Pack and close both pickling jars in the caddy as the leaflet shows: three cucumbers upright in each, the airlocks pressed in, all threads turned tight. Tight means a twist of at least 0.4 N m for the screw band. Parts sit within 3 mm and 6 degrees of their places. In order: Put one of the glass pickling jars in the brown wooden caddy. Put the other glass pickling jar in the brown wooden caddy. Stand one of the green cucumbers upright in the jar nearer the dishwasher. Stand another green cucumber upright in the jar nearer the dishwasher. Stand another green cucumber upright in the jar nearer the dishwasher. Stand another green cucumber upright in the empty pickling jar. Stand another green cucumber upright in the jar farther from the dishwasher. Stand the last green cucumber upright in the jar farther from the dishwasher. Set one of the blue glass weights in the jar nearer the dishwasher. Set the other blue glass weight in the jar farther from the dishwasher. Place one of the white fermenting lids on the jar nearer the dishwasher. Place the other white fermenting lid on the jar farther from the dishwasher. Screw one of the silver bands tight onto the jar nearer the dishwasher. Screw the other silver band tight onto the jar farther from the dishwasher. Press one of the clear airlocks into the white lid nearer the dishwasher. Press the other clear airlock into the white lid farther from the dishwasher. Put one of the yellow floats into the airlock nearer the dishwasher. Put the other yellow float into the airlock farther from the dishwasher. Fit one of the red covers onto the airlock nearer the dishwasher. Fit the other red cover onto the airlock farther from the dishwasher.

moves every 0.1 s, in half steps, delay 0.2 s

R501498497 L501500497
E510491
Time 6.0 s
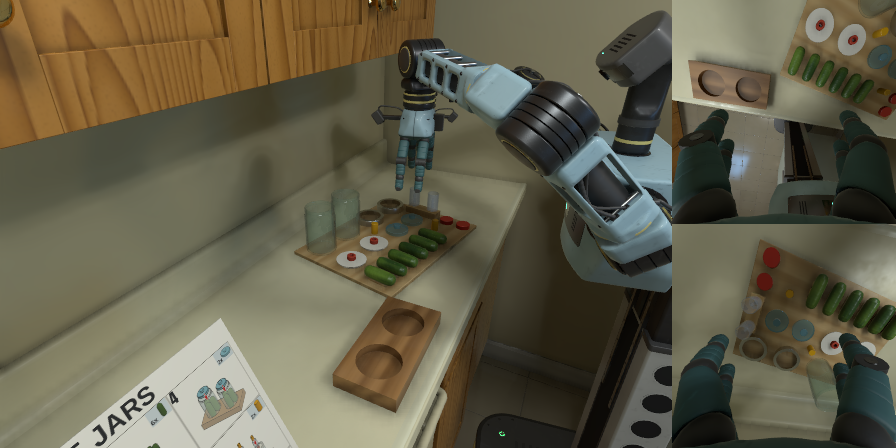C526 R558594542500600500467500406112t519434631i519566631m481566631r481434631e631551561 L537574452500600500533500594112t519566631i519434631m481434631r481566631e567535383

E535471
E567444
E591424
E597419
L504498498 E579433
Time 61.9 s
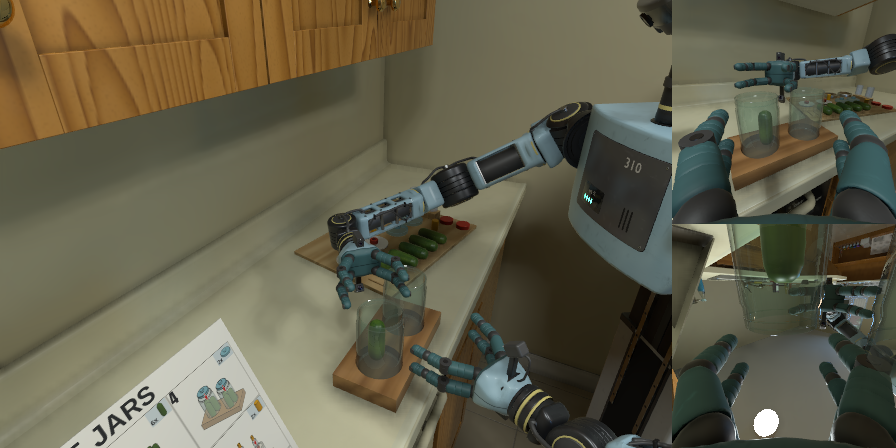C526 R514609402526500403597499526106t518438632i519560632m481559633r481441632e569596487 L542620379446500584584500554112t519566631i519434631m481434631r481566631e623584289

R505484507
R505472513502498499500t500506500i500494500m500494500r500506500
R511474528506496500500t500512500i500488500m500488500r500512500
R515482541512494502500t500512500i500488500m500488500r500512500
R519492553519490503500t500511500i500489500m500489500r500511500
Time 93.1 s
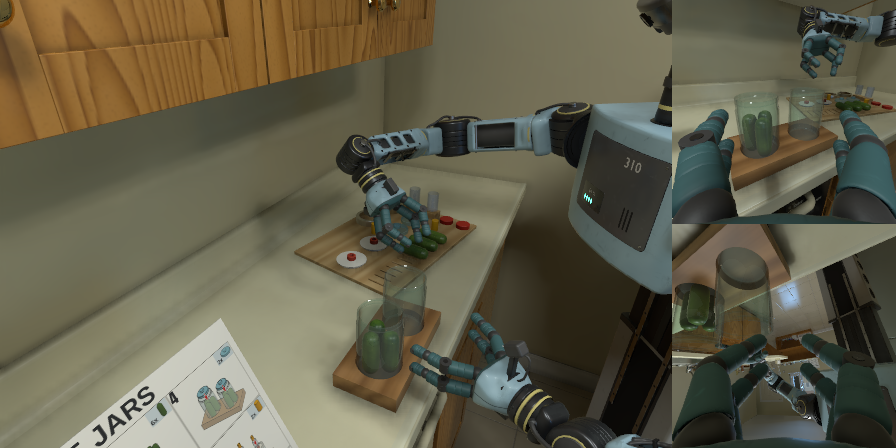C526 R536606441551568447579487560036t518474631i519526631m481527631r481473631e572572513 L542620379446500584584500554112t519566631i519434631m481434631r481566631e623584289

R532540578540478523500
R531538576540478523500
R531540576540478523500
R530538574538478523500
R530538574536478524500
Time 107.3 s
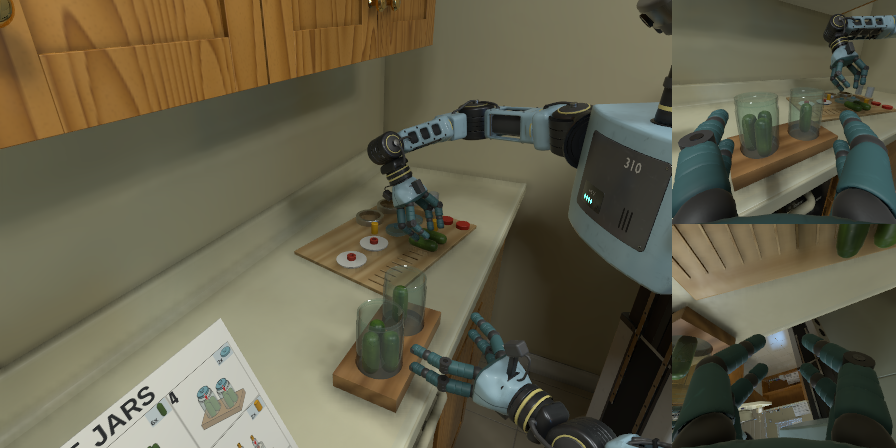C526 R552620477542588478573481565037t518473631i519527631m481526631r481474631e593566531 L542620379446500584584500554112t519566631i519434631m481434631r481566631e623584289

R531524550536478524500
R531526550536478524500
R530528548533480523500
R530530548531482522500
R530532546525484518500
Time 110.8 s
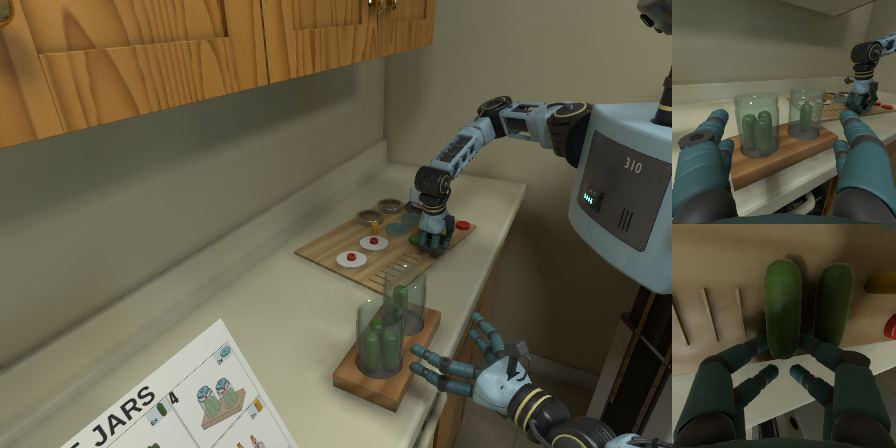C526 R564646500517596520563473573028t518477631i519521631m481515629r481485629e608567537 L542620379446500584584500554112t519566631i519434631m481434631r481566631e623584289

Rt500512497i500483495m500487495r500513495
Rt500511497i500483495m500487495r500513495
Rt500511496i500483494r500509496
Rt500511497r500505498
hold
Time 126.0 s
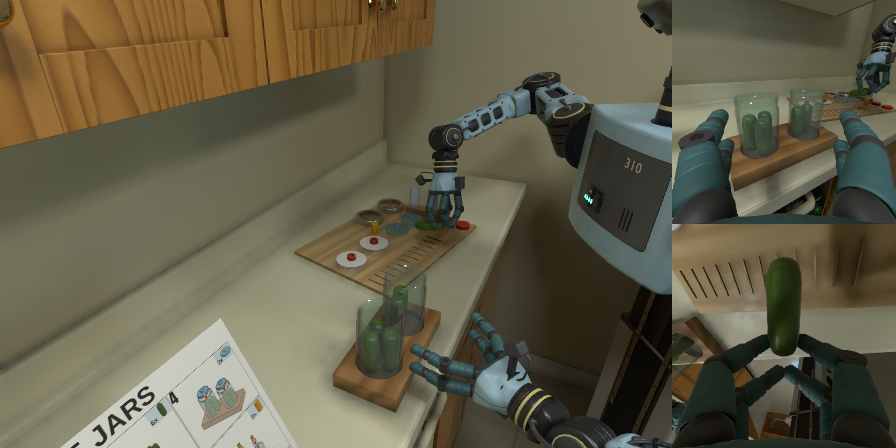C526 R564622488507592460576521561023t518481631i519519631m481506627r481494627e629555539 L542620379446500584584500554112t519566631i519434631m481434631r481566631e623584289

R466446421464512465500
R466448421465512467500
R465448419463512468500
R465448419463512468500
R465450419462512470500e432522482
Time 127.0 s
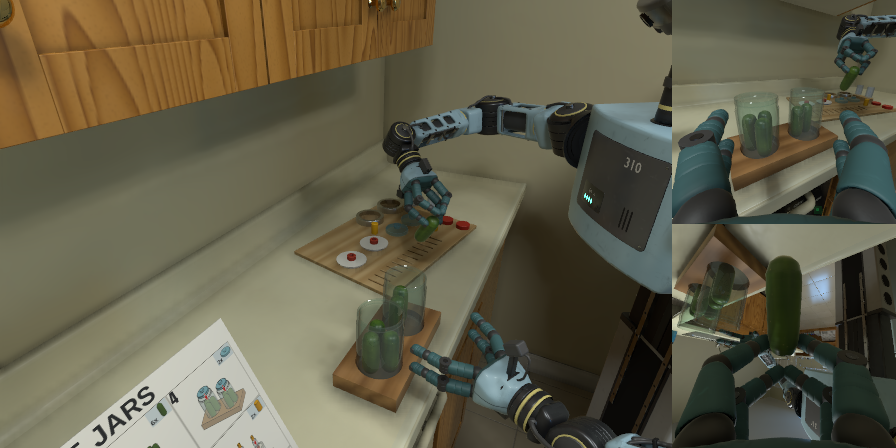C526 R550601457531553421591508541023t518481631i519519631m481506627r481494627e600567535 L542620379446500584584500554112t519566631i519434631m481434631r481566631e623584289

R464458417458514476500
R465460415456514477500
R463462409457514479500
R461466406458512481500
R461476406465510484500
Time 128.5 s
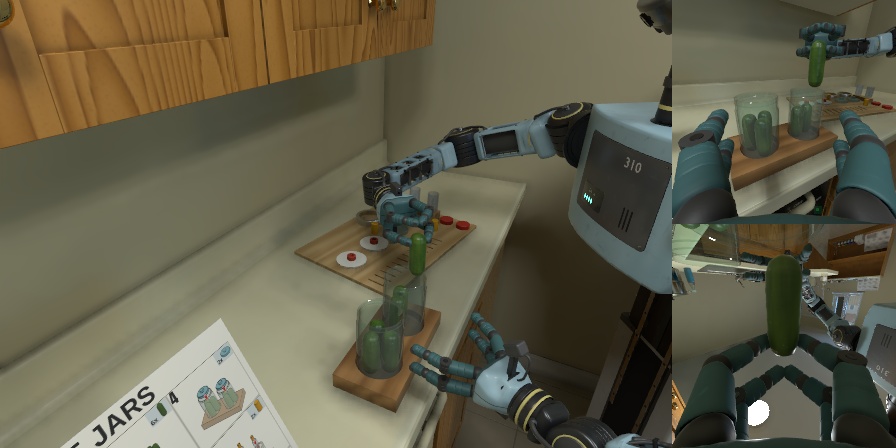C526 R535592422526500403597499526023t518481631i519519631m481506627r481494627e582582520 L542620379446500584584500554112t519566631i519434631m481434631r481566631e623584289

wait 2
R505518502501500502500
R506538504502500504500
R506558504502500504500
R506566504
R503568503501500502500
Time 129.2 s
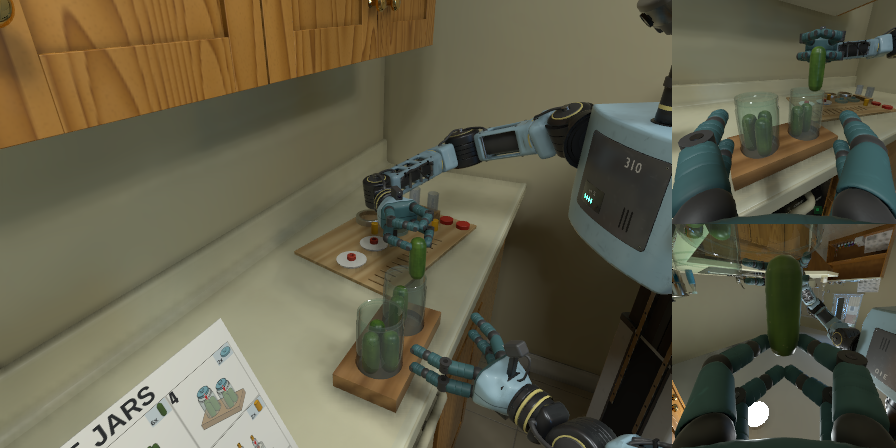C526 R535596422526501403597500526023t518481631i519519631m481506627r481494627e582583519 L542620379446500584584500554112t519566631i519434631m481434631r481566631e623584289

R503562501
R502550499
R502536499
R504520500
hold
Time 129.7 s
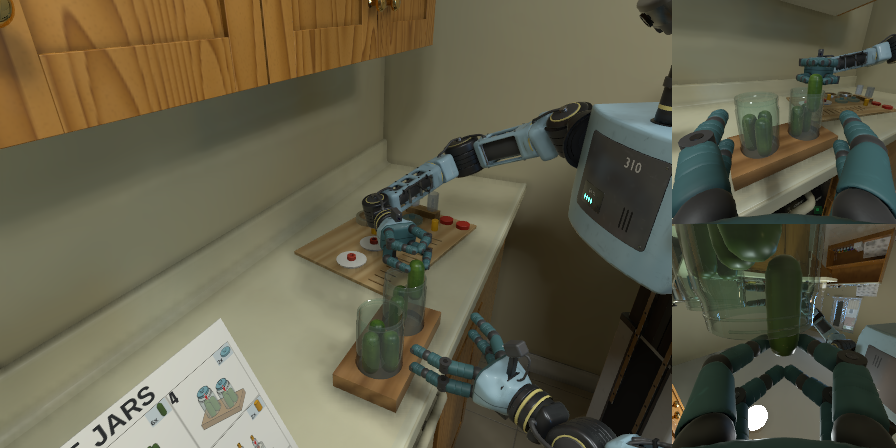C526 R535608422526501404596501526023t518481631i519519631m481506627r481494627e582588517 L542620379446500584584500554112t519566631i519434631m481434631r481566631e623584289

R503502501
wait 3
Rt500506498i500491497m500498499r500502499
Rt500499500i500499500m500499500r500499500
Rt500498500i500502500m500502500r500498500
Rt500496500i500504500m500504500r500496500
Rt500490500i500510500m500514502r500485502
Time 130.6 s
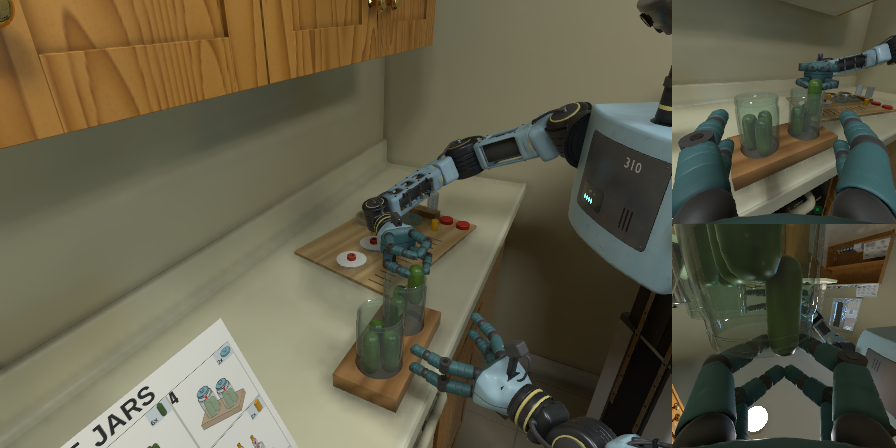C526 R535609422526501403597501526026t518479631i519521631m481507627r481492627e582588517 L542620379446500584584500554112t519566631i519434631m481434631r481566631e623584289

Rt500480500i500522500m500525504r500472504
Rt500475500i500531500m500535505r500466505
Rt500468500i500536499m500545502r500456502
Rt500478500i500526499m500533501r500469501
Rt500488500
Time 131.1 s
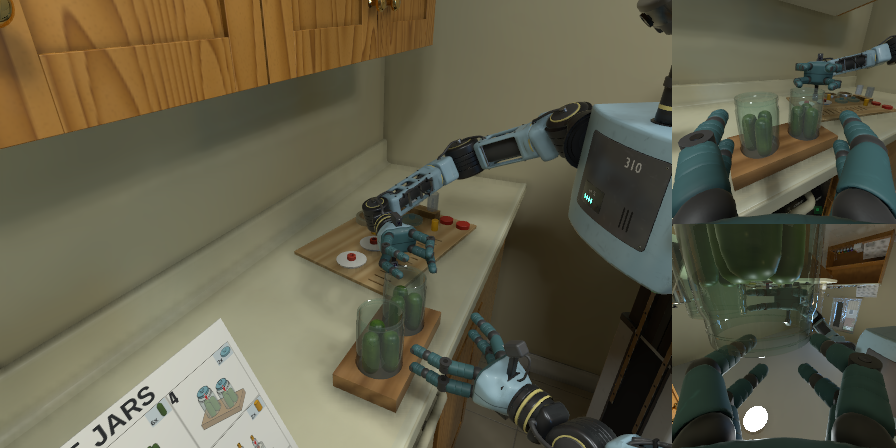C526 R535609422526501403597501526074t518455632i519545632m481536632r481463632e582588517 L542620379446500584584500554112t519566631i519434631m481434631r481566631e623584289

Rt500493499m500511498r500490498
hold
hold
hold
R503486507
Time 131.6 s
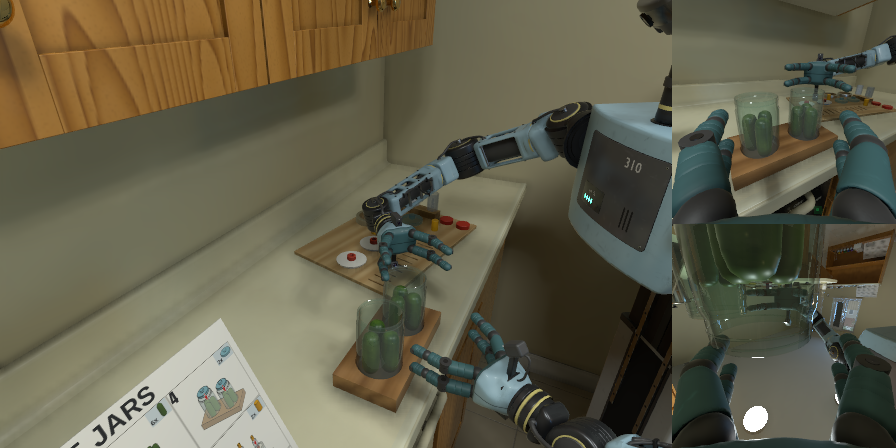C526 R535609422526501403597501526112t518434631i519566631m481565631r481435631e582588517 L542620379446500584584500554112t519566631i519434631m481434631r481566631e623584289

R505474517t500506500i500493500m500494500r500506500
R506474541503498501500t500513500i500487500m500488500r500512500
R508484562505494502500t500512500i500488500m500488500r500512500
R508496579510488504500t500512500i500488500m500489500r500511500
R508502588515484505500t500512500i500488500m500489500r500511500
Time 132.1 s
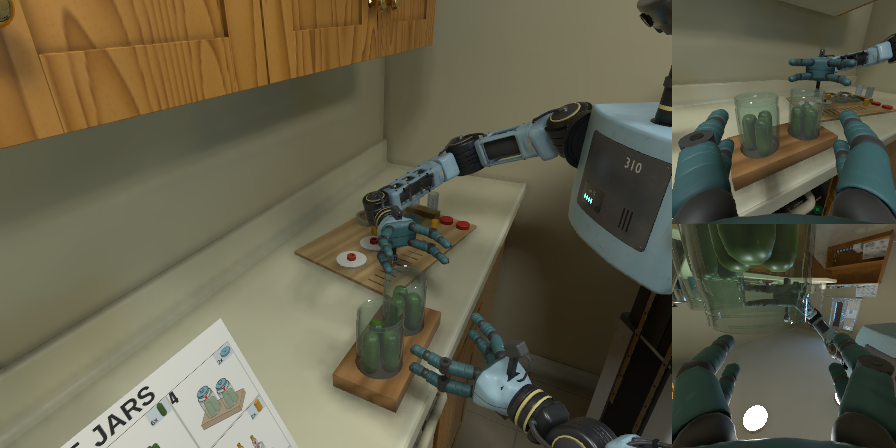C526 R536606427527503404596501527094t518445631i519555631m481556631r481444631e584586520 L542620379446500584584500554112t519566631i519434631m481434631r481566631e623584289

R507508590520478507500t500512500i500488500m500489500r500511500
R507510592525476509500t500512500i500488500m500489500r500511500
R508512589526474511500t500512500i500488500m500489500r500511500e489470505
R508512589526472511500t500512500i500488500m500489500r500511500e486468502
R508512589527472513500t500511500i500488500m500489500r500511500
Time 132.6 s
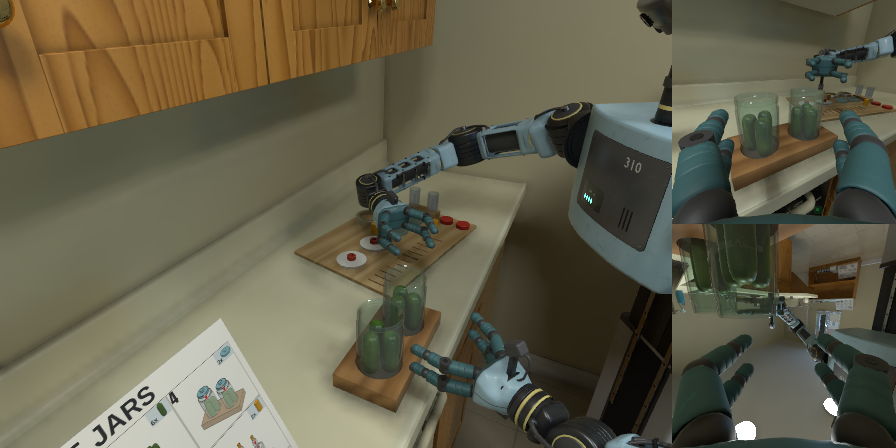C526 R537608447540519410591501541055t518465631i519537631m481539631r481462631e585581523 L542620379446500584584500554112t519566631i519434631m481434631r481566631e623584289

R508512589527472513500t500505500i500495500m500488500r500511500
R508514589526472515500t500504500i500495500m500495500r500505500
R508514589526472515500i500496500m500495500r500505500
R509516589524472516500t500505499i500493499m500495499r500505499
R509516589524472516500t500501500i500499500m500498500r500502500
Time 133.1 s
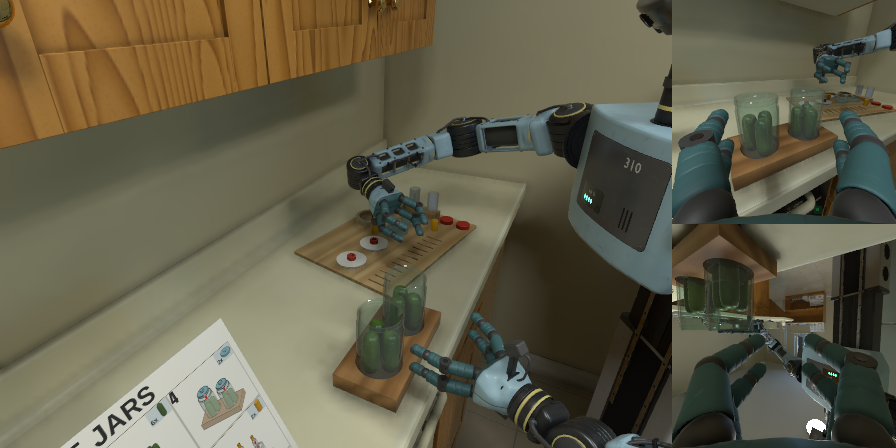C526 R538611464551536422583501556038t518474631i519528631m481528632r481472632e583576523 L542620379446500584584500554112t519566631i519434631m481434631r481566631e623584289

R510518589523472519500i500499500m500499500r500501500
R510518589523472519500i500501500
R510518589524472521500t500499500
R510518589522472521500
R510520587522470521500
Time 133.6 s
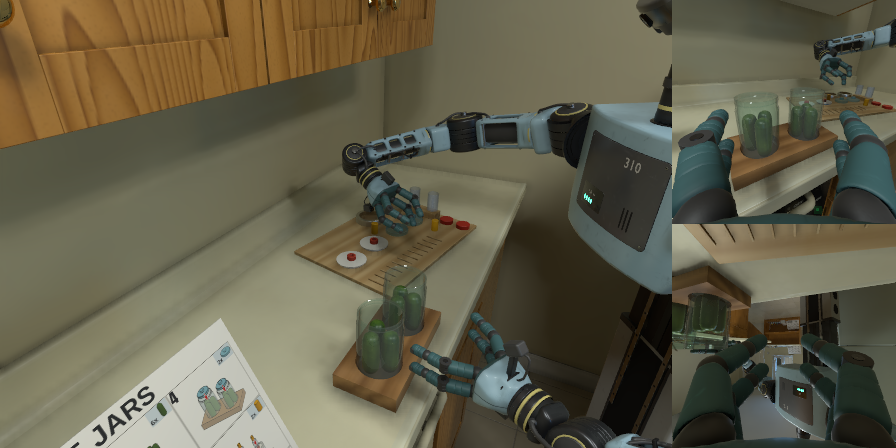C526 R540615482558554439572501570035t518475631i519526631m481526631r481474631e583573524 L542620379446500584584500554112t519566631i519434631m481434631r481566631e623584289

R510520587520472522500
R510520587520472522500
R510520589518472523500
R512522588518472523500
R512522588517472525500
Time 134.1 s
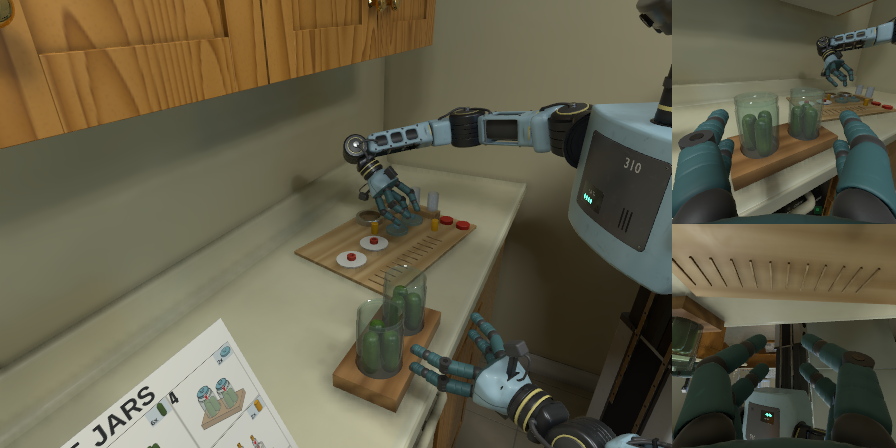C526 R542620500558570459557501582035t518475631i519526631m481526631r481474631e585570526 L542620379446500584584500554112t519566631i519434631m481434631r481566631e623584289

R510524587515472526500
R510524587515472526500
R510526587512474523500
R511528584510478520500
R510530578508484514500
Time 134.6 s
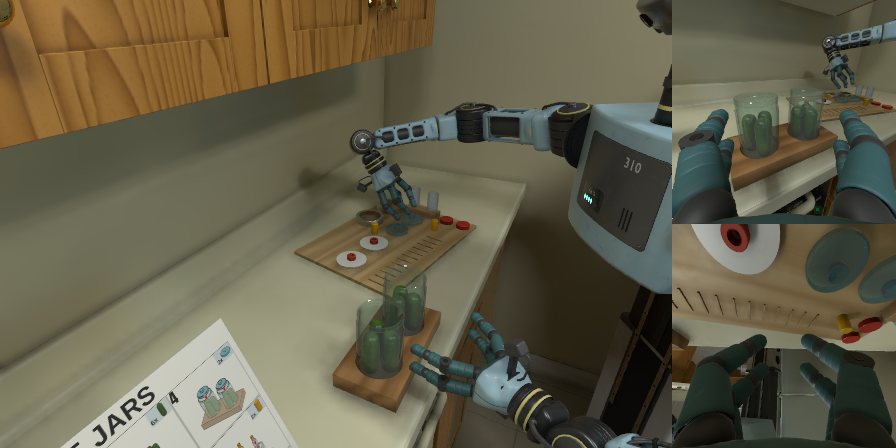C526 R543625518551582476541501591035t518474631i519526631m481526631r481474631e591568530 L542620379446500584584500554112t519566631i519434631m481434631r481566631e623584289

R510532567506490510500
R507536549
R505536528
R503528512
hold
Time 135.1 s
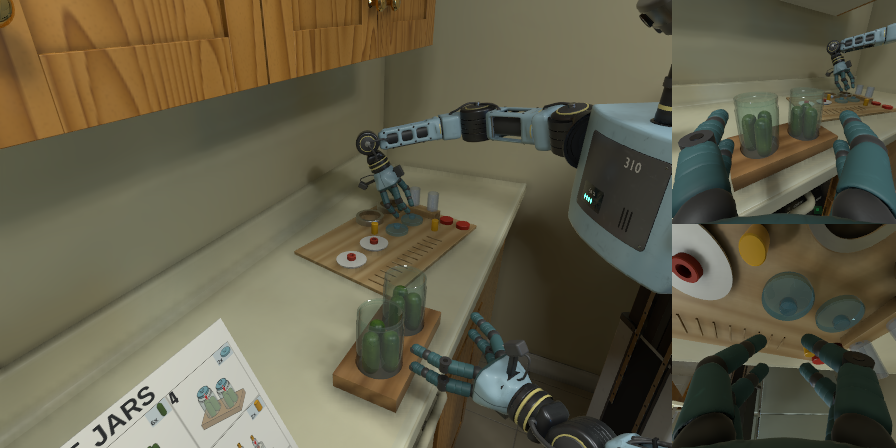C526 R544633531547586483534500594035t518475631i519526631m481526631r481474631e593569531 L542620379446500584584500554112t519566631i519434631m481434631r481566631e623584289

hold
hold
hold
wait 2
R500514500
R498528501
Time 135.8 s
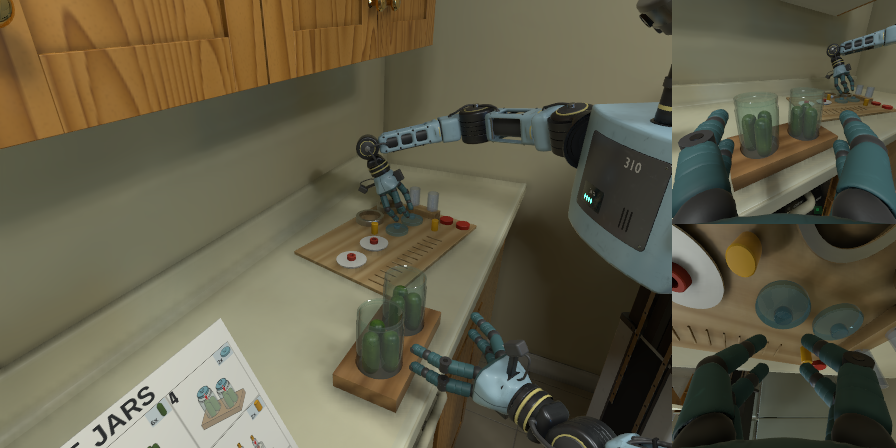C526 R544634532547587483534500594035t518475631i519526631m481526631r481474631e593569531 L542620379446500584584500554112t519566631i519434631m481434631r481566631e623584289

R496540502
R497540499
R500532500
R502524499e489502494
hold
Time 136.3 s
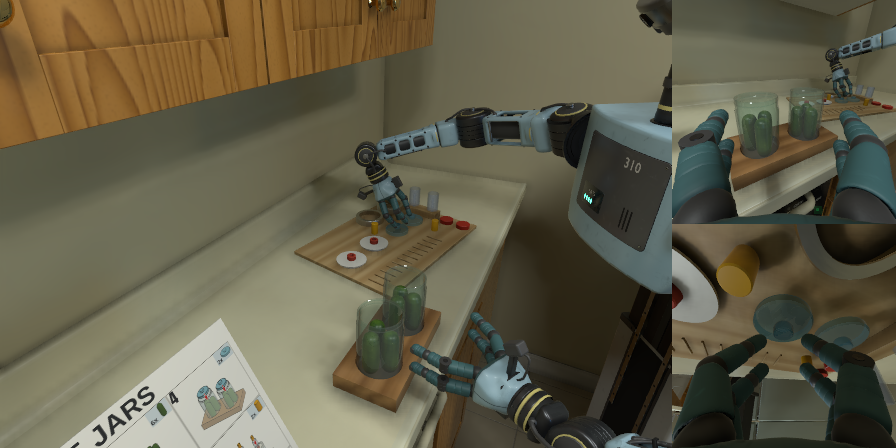C526 R543641532547586483534500594035t518475631i519526631m481526631r481474631e590572529 L542620379446500584584500554112t519566631i519434631m481434631r481566631e623584289

hold
hold
Rt500506500i500494500m500493500r500507500
Rt500512500i500488500m500487500r500513500
Rt500512500i500488500
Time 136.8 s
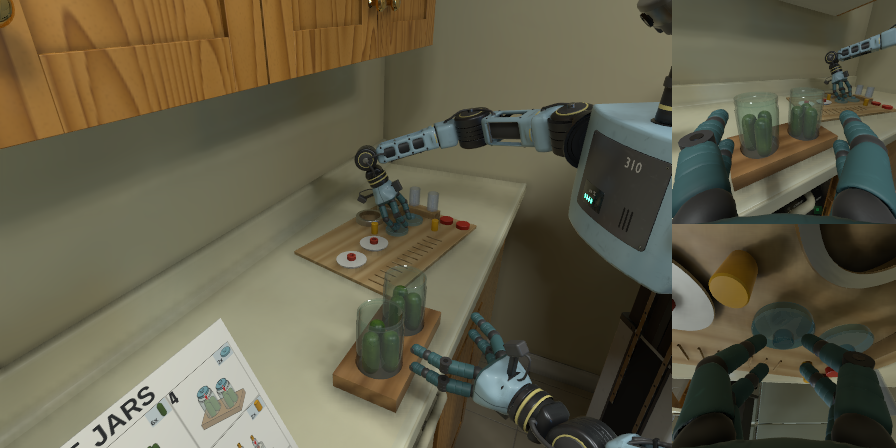C526 R543642532547587483534500594030t518478631i519524631m481523631r481478631e590572529 L542620379446500584584500554112t519566631i519434631m481434631r481566631e623584289

Rt500505500i500495500m500494500r500506500
Rm500498499r500502499
Rt500504498i500494498m500495498r500505498
Rt500508497i500488496m500490496r500510496
Rt500510496i500486495m500488495r500512495
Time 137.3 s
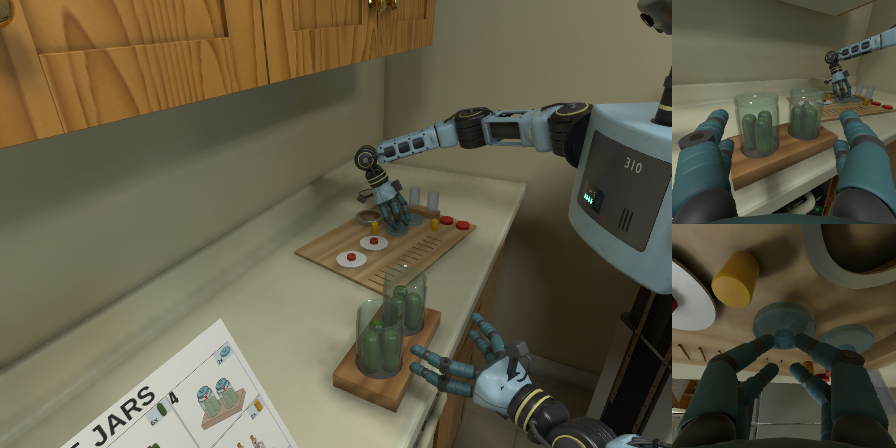C526 R543642532547587483534500594018t518483631i519518631m481513631r481487631e590572529 L542620379446500584584500554112t519566631i519434631m481434631r481566631e623584289

hold
Ri500486495
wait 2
R503482497
R502462488
R496444463t500508498i500488496m500497499r500503499
R492436432498502501500t500505498i500492497m500501500r500499500
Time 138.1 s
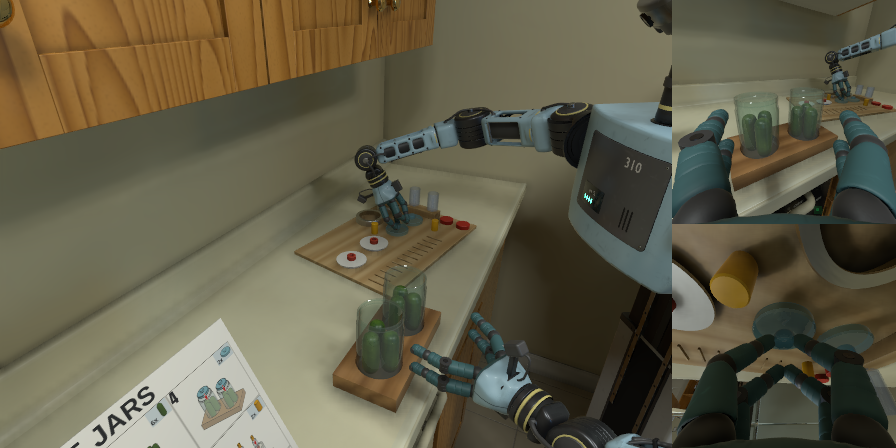C526 R543641531547587483534500594016t518484631i519517631m481506628r481494628e590571529 L542620379446500584584500554112t519566631i519434631m481434631r481566631e623584289

R484434403500506500500t500505499i500493498m500501501r500499501
R480436383500510500500t500506498i500491497m500499500r500501500
R478438373500514500500t500507498i500489496m500497499r500503499
R479442368497516499500t500508497i500488495m500496498r500504498
R480444368497516499500i500487495m500495498r500505498
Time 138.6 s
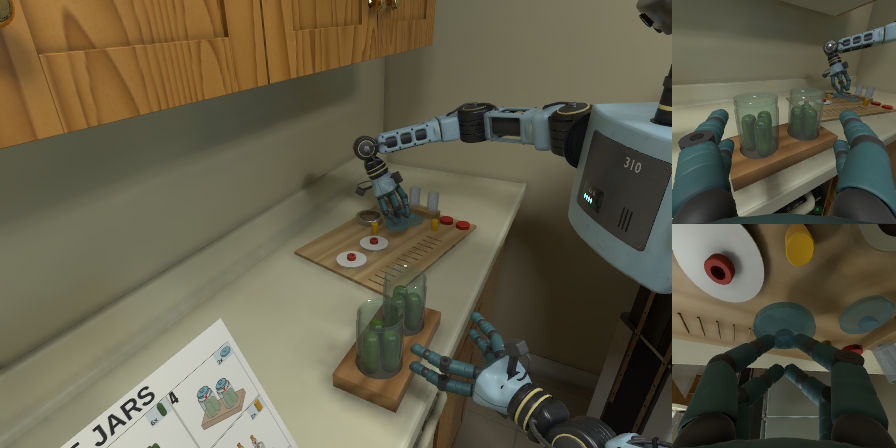C526 R540628513545587482538500593017t518484631i519517631m481507629r481493629e590568530 L542620379446500584584500554112t519566631i519434631m481434631r481566631e623584289

R480446366497516499500t500509497i500486495m500494498r500506498
R479448364497518499500
R478450362497518499500
R476450363497518499500m500495497r500505497
R476452363498518501500e448490457
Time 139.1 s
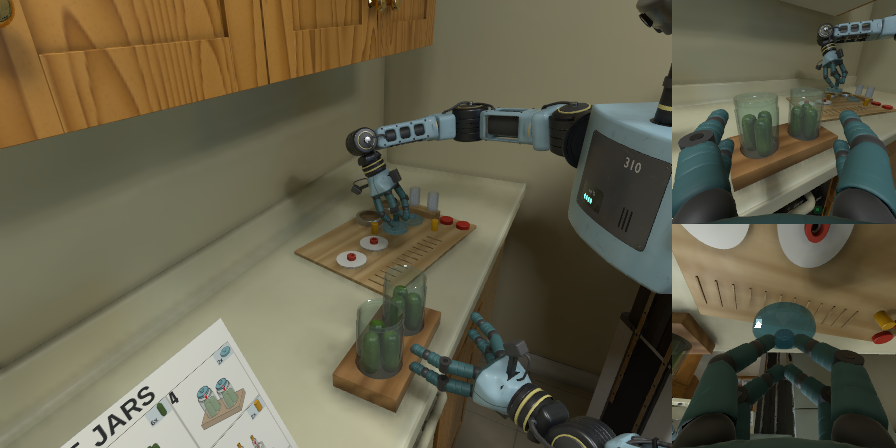C526 R536619490544587477547500588016t518485631i519517631m481506629r481494629e584567525 L542620379446500584584500554112t519566631i519434631m481434631r481566631e623584289

R477454365500518500500
R479456364498518501500
R479458364498518501500
R478458362498518501500
R478460362498518501500
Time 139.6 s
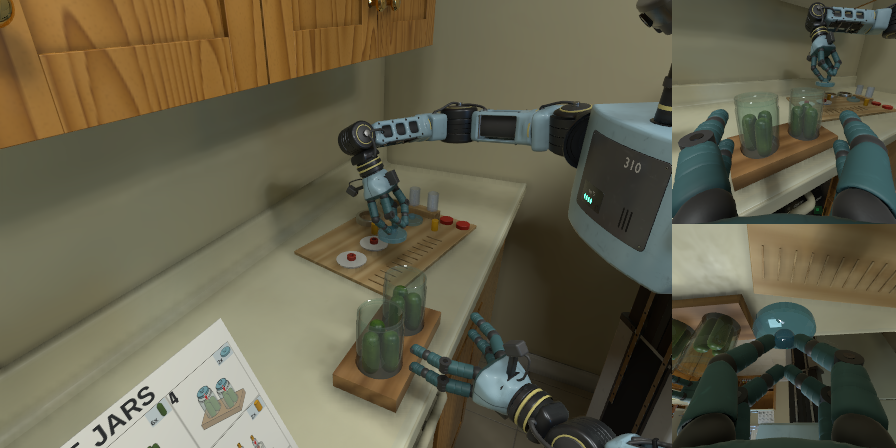C526 R530610462541587472557500582016t518485631i519517631m481506628r481494628e573566516 L542620379446500584584500554112t519566631i519434631m481434631r481566631e623584289

R477460360498518501500
R478464362498518501500
R478466362498518501500
R478470362498518501500
R477474360498518501500
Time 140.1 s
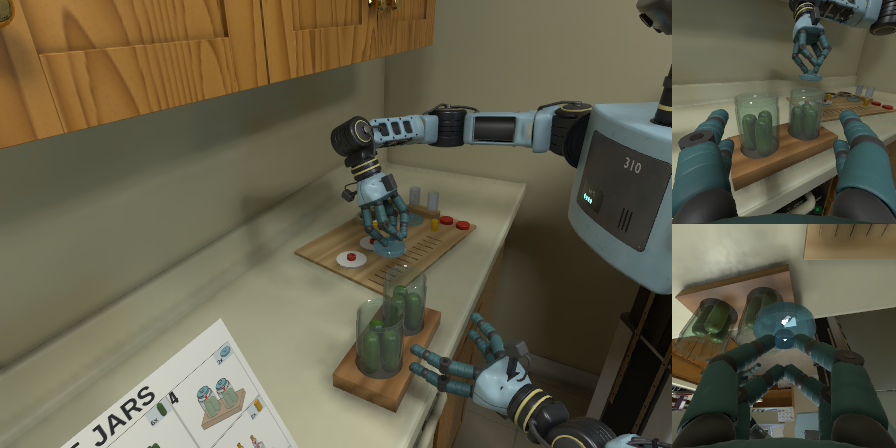C526 R525602434537587467567500575016t518485631i519517631m481506628r481494628e563564500 L542620379446500584584500554112t519566631i519434631m481434631r481566631e623584289

R478480358498516501500
R477486360499514503500
R479502370499512503500
R482518388
R488536423499506503500
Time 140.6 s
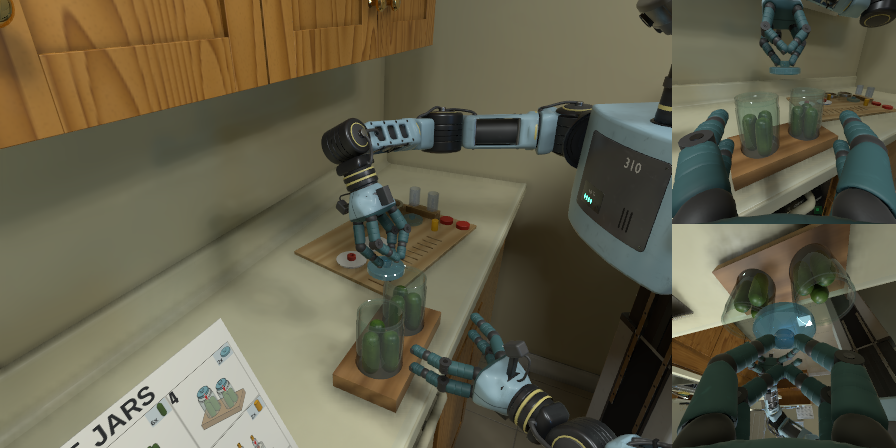C526 R520598406534586463574499567016t518485631i519517631m481506628r481494628e556561477 L542620379446500584584500554112t519566631i519434631m481434631r481566631e623584289

R493544457
R498536486
hold
hold
hold
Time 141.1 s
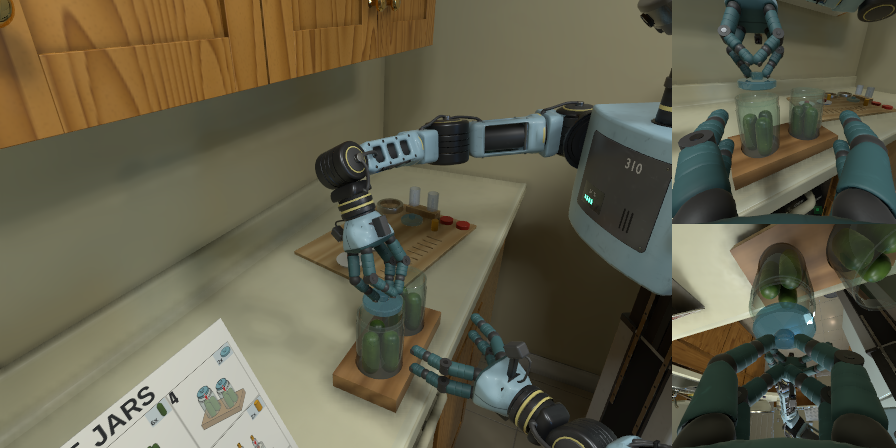C526 R518605393532587462576500565016t518485631i519517631m481506628r481494628e556563467 L542620379446500584584500554112t519566631i519434631m481434631r481566631e623584289

R503498501
hold
hold
hold
hold
hold
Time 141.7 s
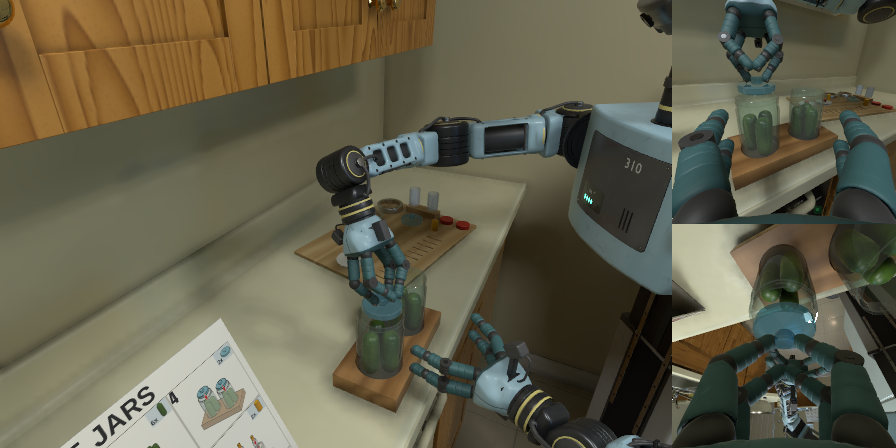C526 R518605393532587462576500565016t518485631i519517631m481506628r481494628e556563467 L542620379446500584584500554112t519566631i519434631m481434631r481566631e623584289

hold
R504498505
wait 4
R500516504500500496500
R498534505500500494500
R498548505
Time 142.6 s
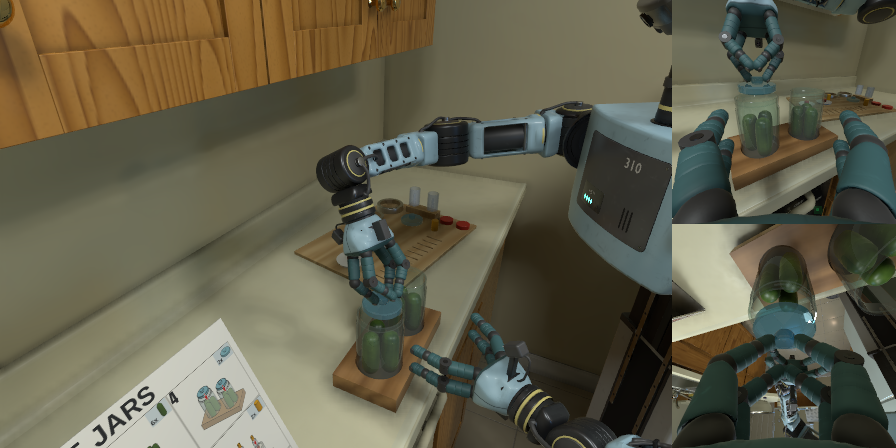C526 R518605393532587462576500565016t518485631i519517631m481506628r481494628e556563467 L542620379446500584584500554112t519566631i519434631m481434631r481566631e623584289

R500550504
R502542504
R503530503
R503518503
hold
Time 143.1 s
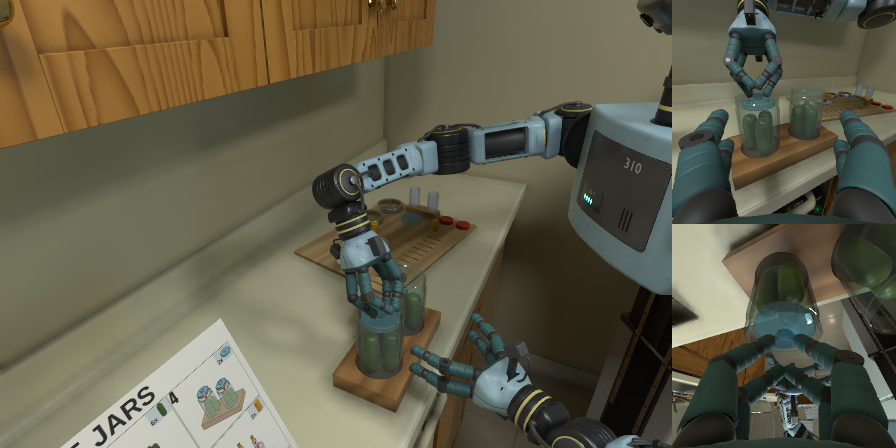C526 R517614394535586462576498565016t518485631i519517631m481506628r481494628e557567465 L542620379446500584584500554112t519566631i519434631m481434631r481566631e623584289

hold
hold
hold
Rt500504499i500492498m500497499r500503499
Rt500501500i500501500m500501500r500501500
Rt500498500i500502500m500502500r500498500
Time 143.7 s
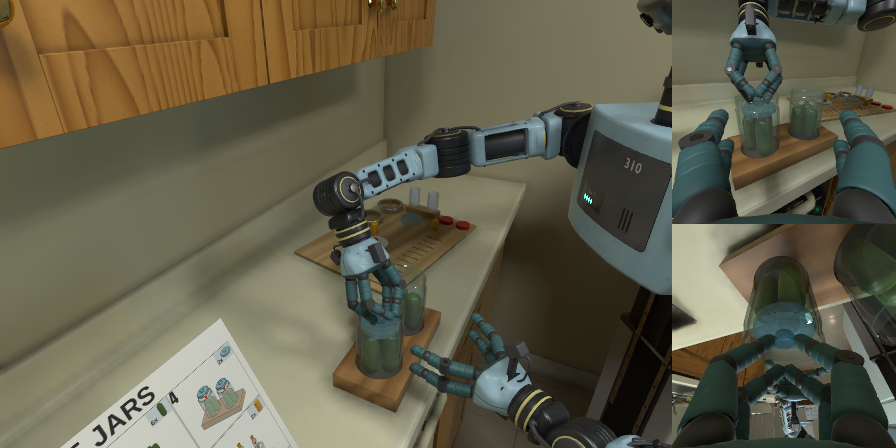C526 R517616394534586462576498565017t518484631i519517631m481507628r481494628e557568465 L542620379446500584584500554112t519566631i519434631m481434631r481566631e623584289

Rt500496500i500504500m500504500r500496500
Rr500496500
Ri500502500m500507501r500493501
Rm500505501
hold
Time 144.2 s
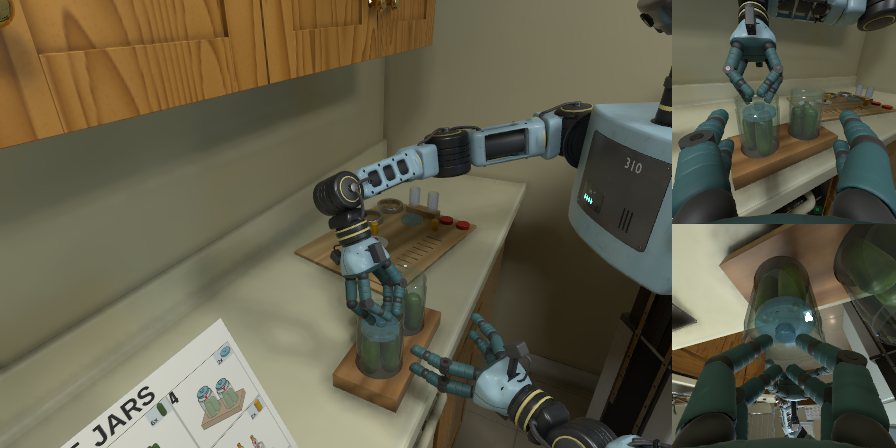C526 R517616394534586462576498565023t518480631i519520631m481511629r481489629e557568465 L542620379446500584584500554112t519566631i519434631m481434631r481566631e623584289

hold
Rm500501500
Rt500500499
Ri500502500
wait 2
R503474503t500500501i500502500
R504452505t500493501i500508500m500507501r500493501
R508442520500500500500i500507500m500509501r500491501
R515450541500498500500t500495500i500504500m500508501r500491501
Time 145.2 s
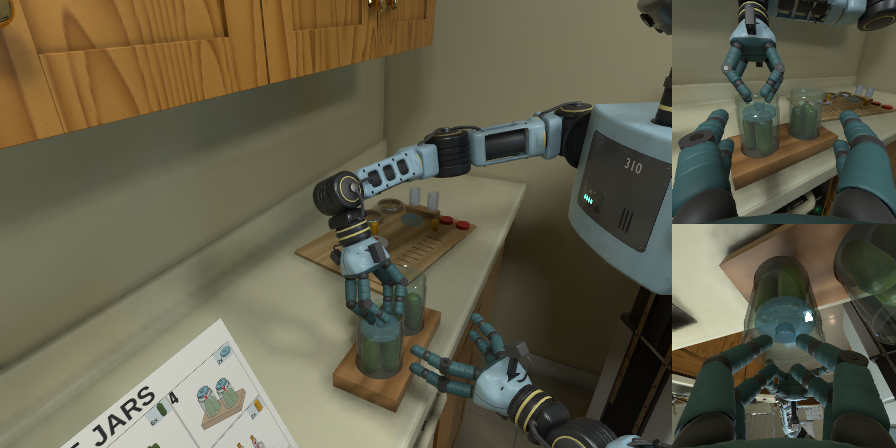C526 R517613394534586462576498565027t518479631i519522631m481516629r481484630e557567465 L542620379446500584584500554112t519566631i519434631m481434631r481566631e623584289

R522464575500494500500m500505501
R528474605499488498500i500499500m500503501
R533484629499478498500r500498501
R538490640499470498500
R539496642500464500500m500501500e522496597
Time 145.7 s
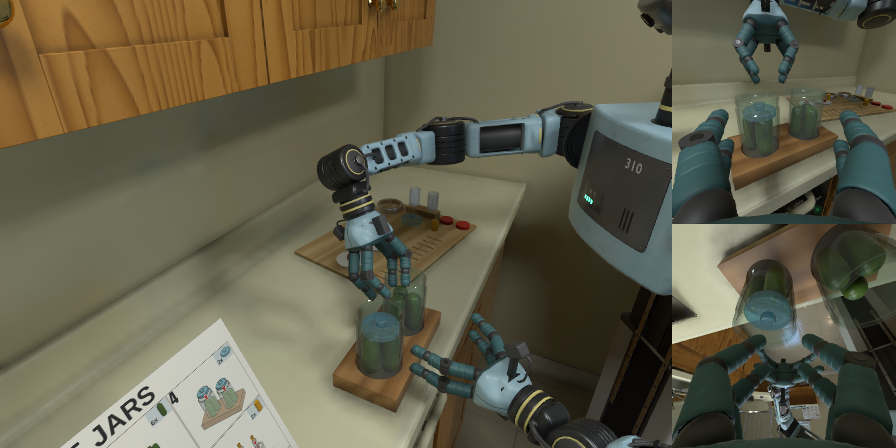C526 R521606408536586463573499568036t518474631i519526631m481524631r481475631e557565481 L542620379446500584584500554112t519566631i519434631m481434631r481566631e623584289

R538498640502462499500
R538502640502460499500
R539504642501458497500
R539506642501458497500
R539506642501458497500e540492570
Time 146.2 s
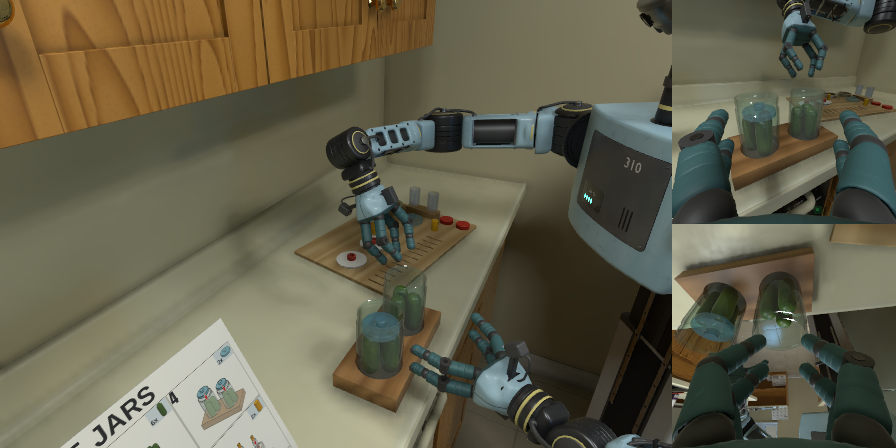C526 R527605433542586472556499583035t518474631i519526631m481525631r481474631e563565500 L542620379446500584584500554112t519566631i519434631m481434631r481566631e623584289

R540508641502458499500e544482571
R540508641500458500500e545468568
R540510639500458500500e548468565
R538512640499458498500e548470558
R538514640502458499500e551476550
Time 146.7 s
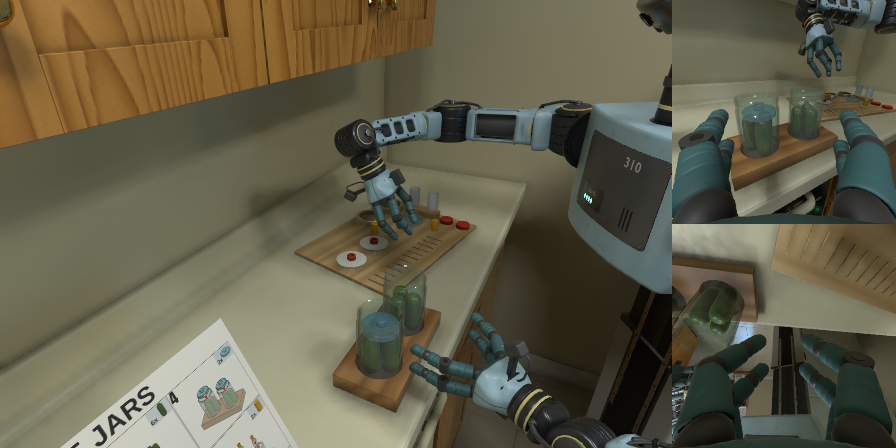C526 R536607464548586486528500596035t518474631i519526631m481525631r481474631e572561515 L542620379446500584584500554112t519566631i519434631m481434631r481566631e623584289

R538514640502458499500e555480551
R540516639502458499500e559484549
R540516639500458500500e558494546
R540520639500458500500e558498541
R540522639502458499500
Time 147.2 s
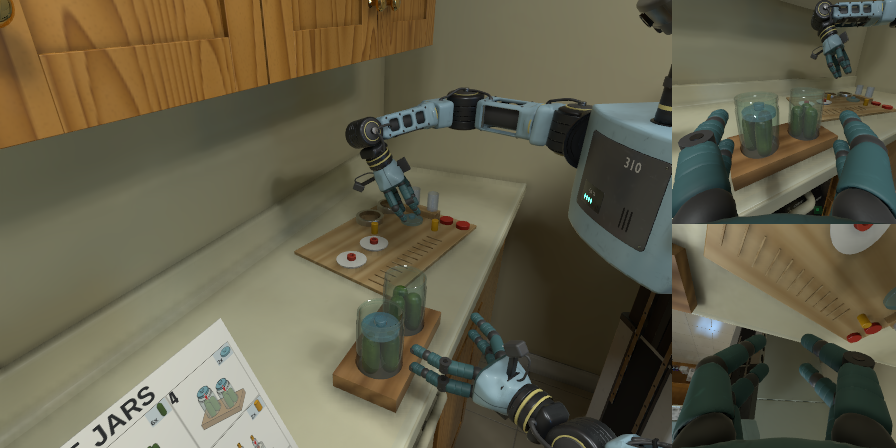C526 R542610490550586499503500600035t518474631i519526631m481525631r481474631e584557526 L542620379446500584584500554112t519566631i519434631m481434631r481566631e623584289

R539524637502458499500
R538526636502458499500
R538530636502458499500
R540534635502458499500
R540540635502462499500
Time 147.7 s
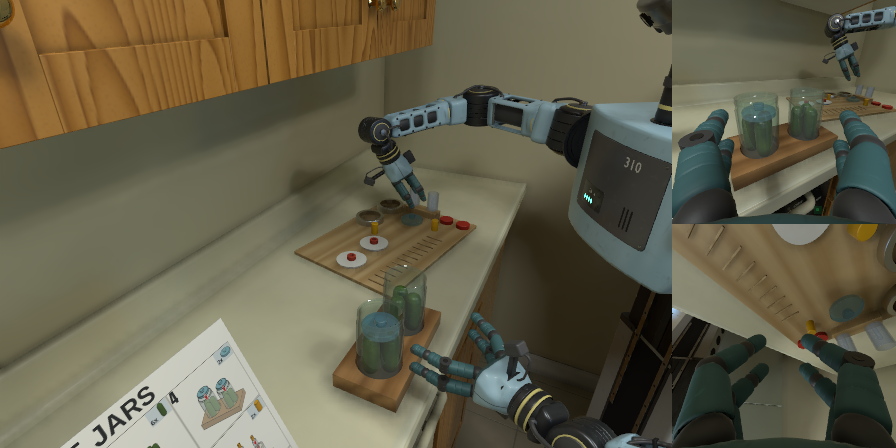C526 R549615518548587512475500597035t518474631i519526631m481525631r481474631e597558534 L542620379446500584584500554112t519566631i519434631m481434631r481566631e623584289

R539546631500466500500
R534556620500474500500
R529564603502480499500
R521566572503488501500
R512560540
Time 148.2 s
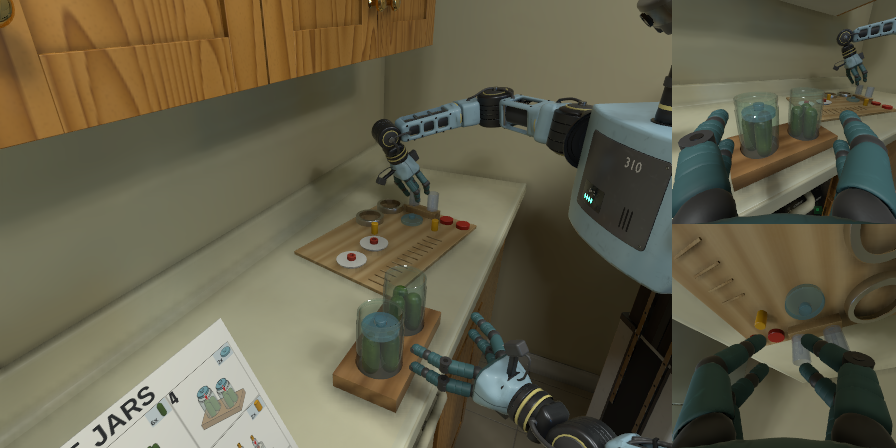C526 R557625545545587523453501588035t518474631i519526631m481525631r481474631e607561537 L542620379446500584584500554112t519566631i519434631m481434631r481566631e623584289

R507542517
hold
R504508500
hold
hold
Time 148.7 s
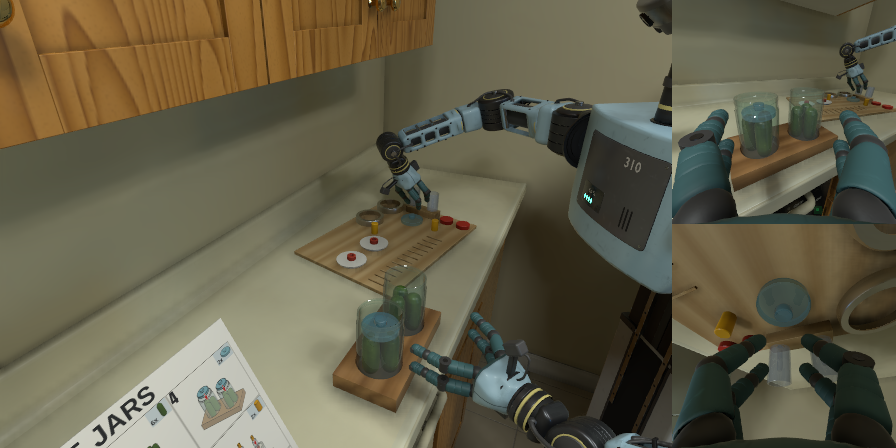C526 R558634551544586525450500587035t518474631i519526631m481525631r481474631e607562537 L542620379446500584584500554112t519566631i519434631m481434631r481566631e623584289

hold
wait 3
R500498496
hold
hold
hold
